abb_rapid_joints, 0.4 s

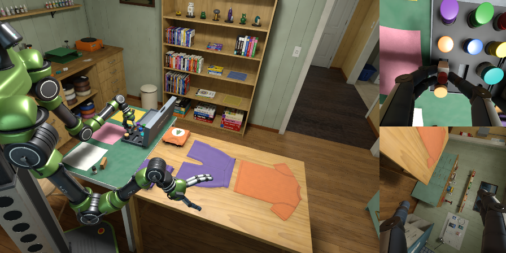R joints 18 12 123 -12 -100 -20, 624 -416 1121, 91 -27 -31, 38 26 89, 126, tips 0 -75 146, 12 74 147, -12 74 147. L joints 39 15 90 40 -97 105, 503 469 875, -1 0 -100, 71 -70 -1, 16, tips 0 16 145, 12 -16 147, -12 -16 146. Torso joints 658. Base. Camera 274 -916 1895, 38 72 -58, 90 -43 6
T_ROB_R: MoveAbsJ [17.8,11.7,122.9,-12.5,-100.5,-19.6], vmax, fine, tool0;
T_ROB_R: g_MoveTo 126.1;
T_ROB_R: Set_thumb [0.0,-74.8,145.6];
T_ROB_R: Set_index [11.5,73.6,146.7];
T_ROB_R: Set_middle [-11.5,73.6,146.7];
T_ROB_L: MoveAbsJ [38.5,15.3,89.5,39.7,-97.1,104.9], vmax, fine, tool0;
T_ROB_L: g_MoveTo 15.5;
T_ROB_L: Set_thumb [0.0,16.3,145.2];
T_ROB_L: Set_index [11.5,-16.5,146.5];
T_ROB_L: Set_middle [-11.5,-16.1,146.0];
Set_torso [658.1];
Set_base [0.0,0.0,0.0];

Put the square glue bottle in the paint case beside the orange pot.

T_ROB_L: MoveAbsJ [38.5,15.1,87.4,39.6,-95.2,103.4], vmax, fine, tool0;
T_ROB_L: g_MoveTo 0.5;
T_ROB_L: Set_thumb [0.0,9.0,142.1];
T_ROB_L: Set_index [11.5,-9.6,143.9];
T_ROB_L: Set_middle [-11.5,-8.6,143.4];
